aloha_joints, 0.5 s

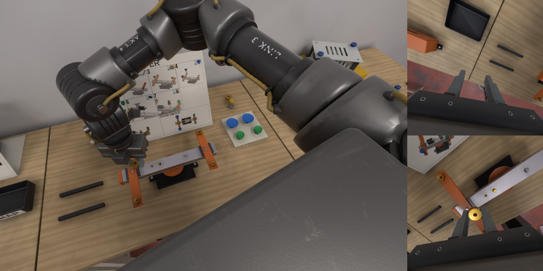R joints 97 -3 -109 99 -69 4 -136, 438 11 1009, -1 0 -100, -52 -85 1, 28. L joints 118 52 -128 116 -69 9 -31, 461 381 1078, 0 0 -100, -2 -100 0, 44. Torso joints 854. Base. Head -30 56. Camera 112 -34 1538, 48 -28 -83, -50 -86 0
[2.053, 0.899, -2.227, 2.019, -1.203, 0.152, -0.539, 0.40, 1.692, -0.055, -1.910, 1.735, -1.212, 0.071, -2.381, 0.25, 0.854, 0.000, 0.000, 0.000, -0.527, 0.977]

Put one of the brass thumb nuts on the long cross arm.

[2.052, 0.900, -2.227, 2.017, -1.202, 0.153, -0.541, 0.40, 1.697, -0.114, -1.917, 1.652, -1.199, 0.091, -2.486, 0.00, 0.854, 0.000, 0.000, 0.000, -0.525, 0.976]
